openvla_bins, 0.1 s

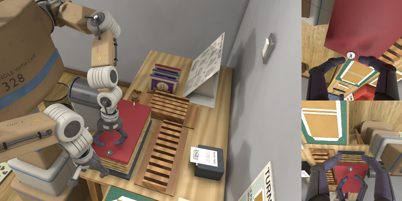R -195 240 763, -2 60 80, -96 -24 16, 49, tips 0 -33 146, 0 33 147. L -159 177 890, -10 81 58, 96 -6 26, 29, tips 0 23 130, 0 -22 131. Base. Camera 914, 6 -72 -69

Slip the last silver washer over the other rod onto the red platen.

128 128 128 128 128 128 101 128 128 128 128 128 128 132 115 140 130 127 125 60 128 128 128 128 128 128 128 128 128
